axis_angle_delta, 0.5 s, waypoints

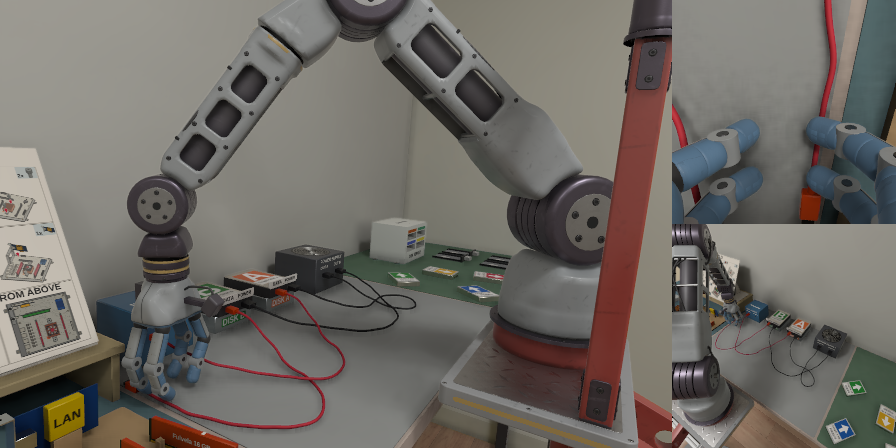R 732 338 21, -2 -3 -100, -14 99 -3, 30, tips 18 -23 146, 18 23 147, -18 23 146, -18 -23 147. Base. Camera 235 745 346, 50 -85 -15, -85 -52 6

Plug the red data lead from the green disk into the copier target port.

position: -1.9 -0.6 -0.2; rotation: -1.00 -0.07 0.03 0.4; gripper: 3.0; thumb: 0.0 0.0 0.0; index: 0.0 0.0 0.0; middle: 0.0 0.0 0.0; ring: 0.0 0.0 0.0
